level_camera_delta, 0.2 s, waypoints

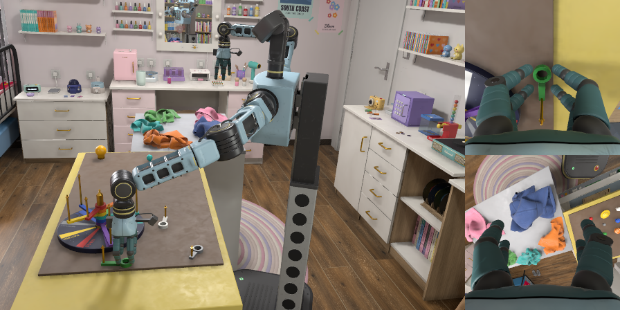R -27 394 2137, 0 100 0, -22 0 -98, 112, tips 19 -66 131, 19 66 131, -19 66 131, -19 -66 131. L -267 723 1049, 0 100 0, 9 0 -100, 28, tips 19 22 131, 19 -22 132, -19 -22 131, -19 22 131. Base. Camera 766, 2 36 93, 100 -5 0

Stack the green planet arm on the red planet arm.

L500520500500500500499i500500500m500500500r500501500 B500500500
